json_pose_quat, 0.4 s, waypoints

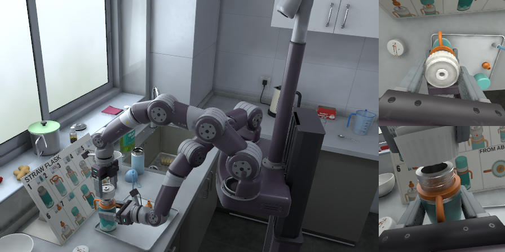R 566 132 95, 97 -17 -17, -17 -98 1, 65. L 565 132 191, -1 0 -100, -41 -91 0, 64. Base. Camera 104 1162 995, 13 -90 -42, -98 -18 6
{"right": {"position": [0.566, 0.132, 0.095], "rotation": [0.060, 0.764, -0.064, 0.640], "gripper": 0.065}, "left": {"position": [0.565, 0.132, 0.191], "rotation": [0.001, -0.978, 0.208, 0.004], "gripper": 0.064}, "base": [0.000, 0.000, 0.000]}

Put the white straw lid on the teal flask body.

{"right": {"rotation": [0.063, 0.766, -0.063, 0.636], "gripper": 0.054}, "left": {"position": [0.565, 0.132, 0.168], "rotation": [0.001, -0.978, 0.208, 0.002], "gripper": 0.054}}
